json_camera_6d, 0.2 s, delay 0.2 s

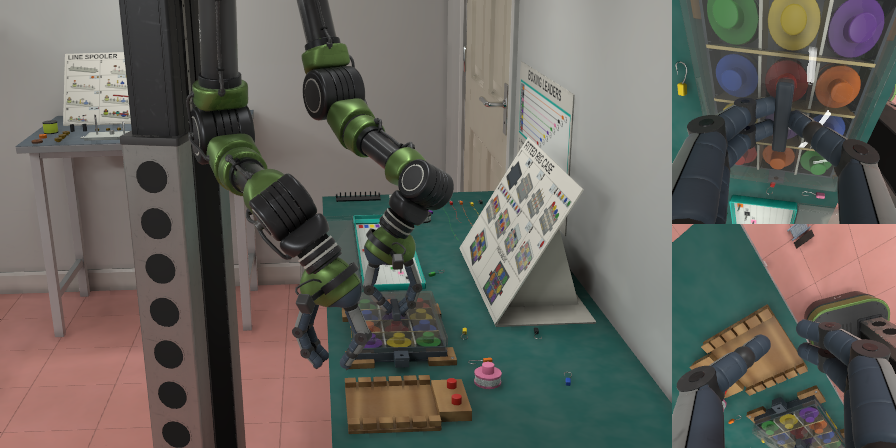R -5 195 1306, 2 95 32, -92 -10 38, 23, tips 0 -21 145, 12 19 147, -12 19 146. L 106 149 1619, 9 94 32, -100 9 -1, 8, tips 0 11 144, 12 -14 147, -12 -14 146. Base. Camera 721, -3 -95 -32
{"right": {"position": [-0.005, 0.195, 1.306], "rotation": [-0.390, 0.298, -0.871, -0.920, -0.103, 0.377], "gripper": 0.023, "thumb": [0.000, -0.021, 0.145], "index": [0.012, 0.019, 0.147], "middle": [-0.012, 0.019, 0.146]}, "left": {"position": [0.106, 0.149, 1.619], "rotation": [0.034, 0.314, -0.949, -0.996, 0.093, -0.005], "gripper": 0.008, "thumb": [0.000, 0.011, 0.144], "index": [0.012, -0.014, 0.147], "middle": [-0.012, -0.014, 0.146]}, "base": [0.000, 0.000, 0.000]}

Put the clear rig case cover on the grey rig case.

{"right": {"position": [-0.005, 0.195, 1.306], "rotation": [-0.390, 0.298, -0.871, -0.920, -0.103, 0.377], "gripper": 0.023, "thumb": [0.000, -0.021, 0.145], "index": [0.012, 0.019, 0.146], "middle": [-0.012, 0.020, 0.146]}, "left": {"position": [0.106, 0.149, 1.619], "rotation": [0.034, 0.313, -0.949, -0.996, 0.092, -0.005], "gripper": 0.016, "thumb": [0.000, 0.016, 0.144], "index": [0.012, -0.018, 0.146], "middle": [-0.012, -0.018, 0.146]}, "base": [0.000, 0.000, 0.000]}
